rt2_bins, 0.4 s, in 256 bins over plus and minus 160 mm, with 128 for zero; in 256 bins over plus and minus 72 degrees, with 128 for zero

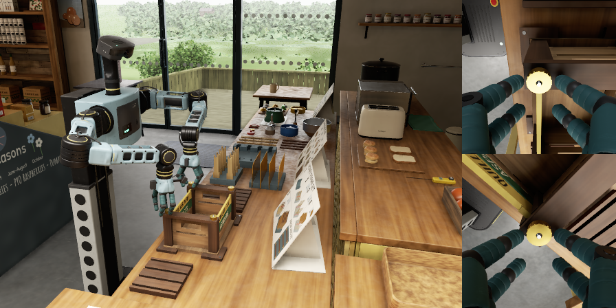R 387 -300 952, -6 -6 -100, 68 -73 0, 31, tips 18 -23 131, 19 24 131, -19 23 131, -19 -23 131. L 405 -45 950, 0 -9 -100, 100 -2 0, 31, tips 19 24 131, 19 -24 131, -19 -23 131, -19 23 131. Base. Camera 949 -1544 1676, -22 91 -35, 97 24 0

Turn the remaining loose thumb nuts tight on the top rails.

0 140 126 128 128 128 216 186 128 128 128 128 128 128 128 128 128 128 128 128 138 135 128 128 128 215 183 128 128 128 128 128 128 128 128 128 128 128 128 128 128 128
